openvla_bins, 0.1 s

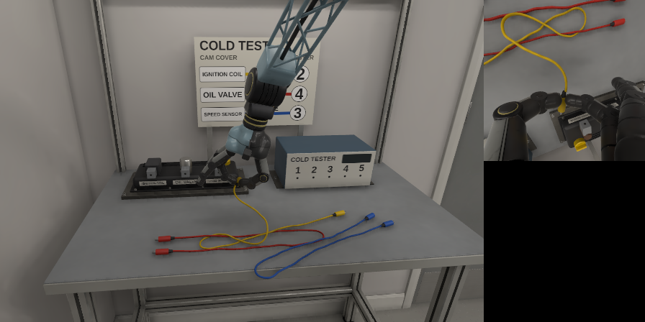R -15 63 873, -25 86 44, -96 -29 2, 4, tips 0 -16 157, 30 94 176, 0 11 160, -30 95 177. Camera 498, 1 -92 -39

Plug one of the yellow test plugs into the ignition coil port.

107 127 128 129 118 130 0 128 128 128 128 128 128 128 128 128 128 128 128
